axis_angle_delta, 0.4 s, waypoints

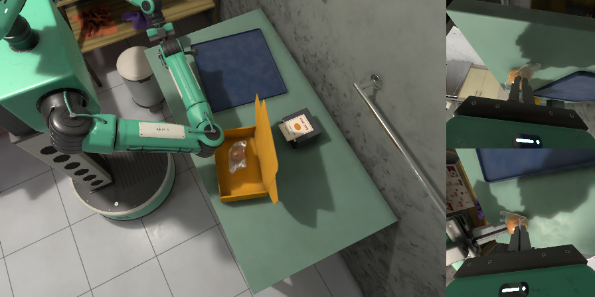R 446 98 51, 3 42 -91, -6 -90 -42, 2. L 449 157 38, -3 -69 -73, 100 -6 1, 6. Base. Camera 305 -747 1187, 15 33 -93, 91 -41 0

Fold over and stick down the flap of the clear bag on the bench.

right position: 0.1 0.6 0.0; rotation: -0.98 -0.18 -0.04 1.2; gripper: 0.8
left position: 0.0 0.0 0.0; gripper: 0.8
base: 0.0 0.0 0.0
